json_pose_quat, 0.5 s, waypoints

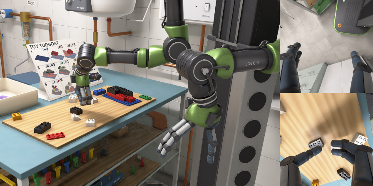R 360 -371 67, -2 -1 -100, -27 96 0, 21, tips 0 -19 129, 12 19 131, -12 18 130. L 148 222 140, 28 0 -96, -96 0 -28, 126, tips 0 75 145, 12 -74 147, -12 -74 147. Base. Camera 470 819 529, -28 -90 -32, -96 28 5
{"right": {"position": [0.360, -0.371, 0.067], "rotation": [0.011, 0.138, -0.990, 0.002], "gripper": 0.021, "thumb": [0.000, -0.019, 0.129], "index": [0.012, 0.019, 0.131], "middle": [-0.012, 0.018, 0.130]}, "left": {"position": [0.148, 0.222, 0.140], "rotation": [0.100, -0.700, 0.700, -0.099], "gripper": 0.126, "thumb": [0.000, 0.075, 0.145], "index": [0.012, -0.074, 0.147], "middle": [-0.012, -0.074, 0.147]}, "base": [0.000, 0.000, 0.000]}

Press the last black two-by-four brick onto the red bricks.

{"right": {"position": [0.523, -0.252, 0.060], "rotation": [0.001, 0.458, -0.889, 0.002], "gripper": 0.020, "index": [0.012, 0.018, 0.131], "middle": [-0.012, 0.019, 0.130]}, "left": {"position": [0.149, 0.222, 0.140]}}
